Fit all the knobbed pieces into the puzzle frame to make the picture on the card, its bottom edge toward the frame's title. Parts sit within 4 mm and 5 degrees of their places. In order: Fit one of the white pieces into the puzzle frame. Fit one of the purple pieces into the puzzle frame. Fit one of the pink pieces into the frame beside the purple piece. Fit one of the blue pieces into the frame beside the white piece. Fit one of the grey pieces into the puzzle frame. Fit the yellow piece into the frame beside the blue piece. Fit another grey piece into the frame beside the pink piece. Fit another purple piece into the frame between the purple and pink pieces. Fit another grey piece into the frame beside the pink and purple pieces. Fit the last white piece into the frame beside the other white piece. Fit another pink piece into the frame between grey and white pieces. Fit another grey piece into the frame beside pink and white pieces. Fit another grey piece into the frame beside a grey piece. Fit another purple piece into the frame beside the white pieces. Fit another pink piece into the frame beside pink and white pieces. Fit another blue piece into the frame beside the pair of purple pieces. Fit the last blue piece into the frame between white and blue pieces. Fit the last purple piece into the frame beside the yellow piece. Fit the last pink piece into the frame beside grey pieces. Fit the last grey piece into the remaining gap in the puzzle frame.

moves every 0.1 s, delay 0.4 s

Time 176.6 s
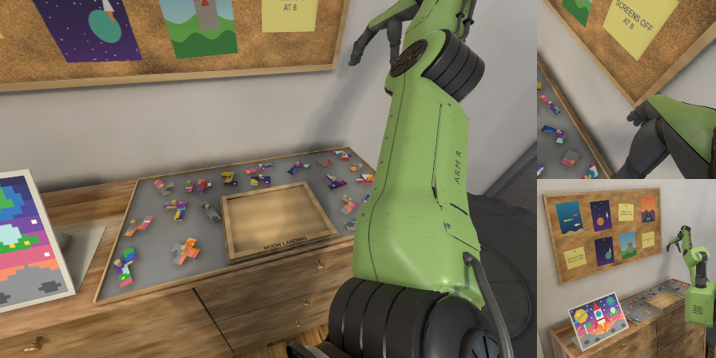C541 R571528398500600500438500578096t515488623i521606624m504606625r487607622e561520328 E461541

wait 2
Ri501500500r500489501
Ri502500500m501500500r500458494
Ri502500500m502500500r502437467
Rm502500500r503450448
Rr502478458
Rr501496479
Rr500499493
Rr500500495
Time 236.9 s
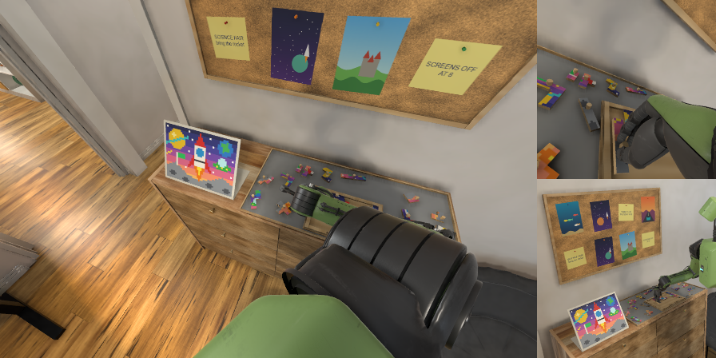C552 R544659338502600505574495567005t515537624i524557625m506557625r490541562e589610282 E460552

R500501500e500503501
R500502500e500504501
R499502500e500504501
hold
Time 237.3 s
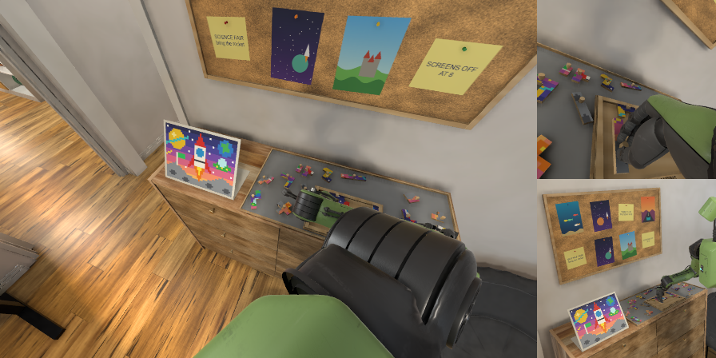C552 R545659335502600505576495565005t515537624i524557625m506557625r490541562e590609281 E460552

hold
R500500500
hold
hold
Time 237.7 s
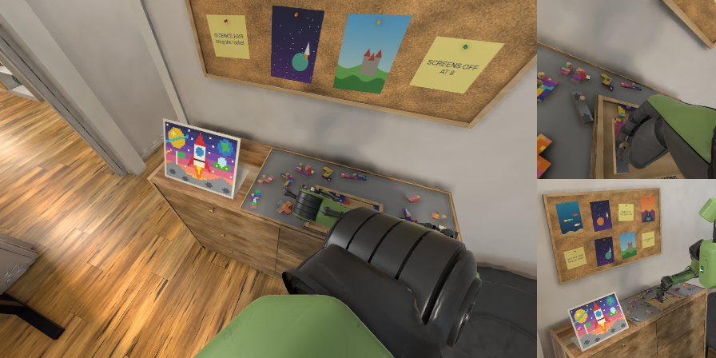C552 R545659335503600505576495565005t515537624i524557625m506557625r490541562e590609281 E460552

R500508499498499501500
R500516499497498501500
R500516499497498501500
R500513499498499501500
R500510500499500501500
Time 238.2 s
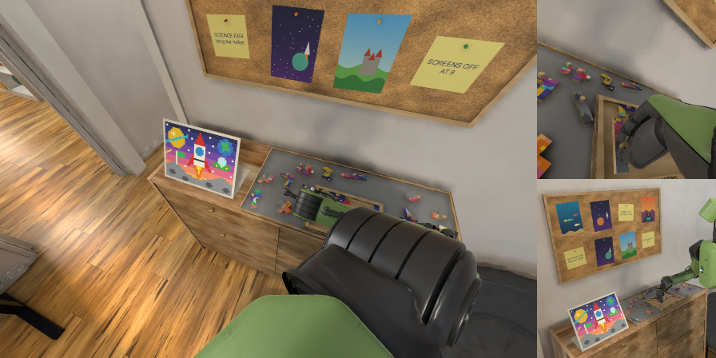C552 R545659335503600505576495565005t515537624i524557625m506557625r490541562e590609281 E460552

R501508500
R499505500500500501500
R499503499
R498503499500500501500
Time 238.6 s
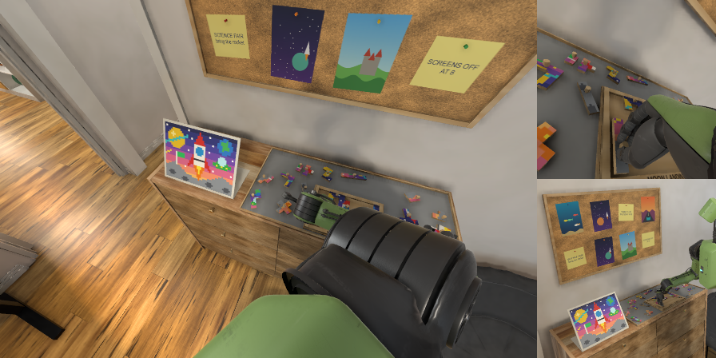C552 R545666335501600501574499567005t515537624i524557625m506557625r490541562e589611279 E460552

R498503499
R499502500
R500500500500500500500
R500500500
